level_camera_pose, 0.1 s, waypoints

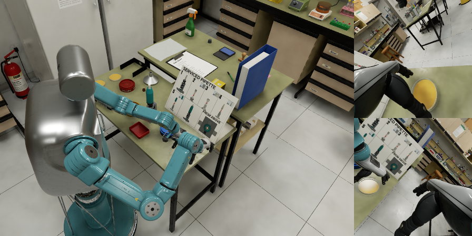R 149 1019 747, 0 100 0, 75 0 67, 96, tips 15 -12 123, 21 106 124, 4 106 125. L 88 1173 913, 0 100 0, -100 0 -2, 96, tips 15 13 123, 21 -104 125, 4 -107 125. Base. Camera 1226, 3 72 69, 100 -4 0
R537755437500600500575500567096t500500500i500500500m500500500 L522793478500600500400500498096t500500500i500500500m500500500 B500500500

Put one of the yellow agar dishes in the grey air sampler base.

R537755437500600500576500565096 L522795478500600500400500498096i500497499
